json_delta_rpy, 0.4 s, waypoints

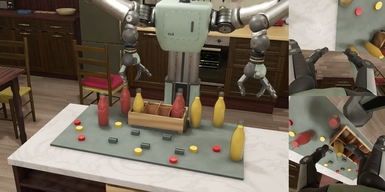R 402 -209 242, -5 -1 -100, -69 72 3, 44, tips 0 -31 145, 23 101 130, 0 31 146, -23 101 130. L 481 382 265, 0 -1 -100, -3 -100 1, 45, tips 0 32 145, 23 -100 131, 0 -31 147, -23 -100 131. Base. Camera 1870 228 824, -89 -22 -41, -25 97 1

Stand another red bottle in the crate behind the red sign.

{"right": {"position": {"x": -36.5, "y": -42.8, "z": -15.5}, "rotation": {"roll": -2.9, "pitch": 3.0, "yaw": 0.0}, "thumb": {"thumb_x": 0.0, "thumb_y": -1.1, "thumb_z": 0.1}, "index": {"index_x": 0.0, "index_y": 1.5, "index_z": -1.5}, "middle": {"middle_x": 0.0, "middle_y": 0.1, "middle_z": 0.1}, "ring": {"ring_x": 0.0, "ring_y": 1.1, "ring_z": -1.1}}, "left": {"position": {"x": 0.2, "y": -0.6, "z": 0.1}, "rotation": {"roll": 0.1, "pitch": 0.0, "yaw": 0.0}, "thumb": {"thumb_x": 0.0, "thumb_y": -0.1, "thumb_z": 0.1}, "index": {"index_x": 0.0, "index_y": -3.1, "index_z": -3.1}, "middle": {"middle_x": 0.0, "middle_y": -0.5, "middle_z": 0.0}, "ring": {"ring_x": 0.0, "ring_y": -3.9, "ring_z": -3.9}}, "base": {"forward": 0.1, "left": -0.1, "turn_left": 0.0}}
